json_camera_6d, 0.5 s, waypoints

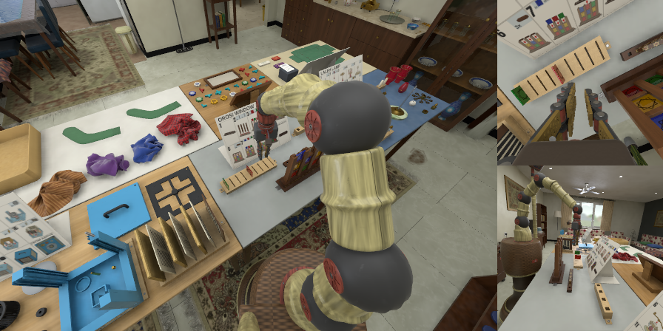R 69 -54 881, 1 59 81, 99 -10 7, 16. Base. Camera 877, 0 -58 -81
{"arm": {"position": [0.069, -0.054, 0.881], "rotation": [-0.118, -0.803, 0.584, 0.993, -0.099, 0.065], "gripper": 0.016}, "base": [0.000, 0.000, 0.000]}

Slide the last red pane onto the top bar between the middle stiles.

{"arm": {"position": [0.005, 0.001, 0.963], "rotation": [-0.545, -0.680, 0.490, 0.838, -0.444, 0.316], "gripper": 0.016}, "base": [0.000, 0.000, 0.000]}
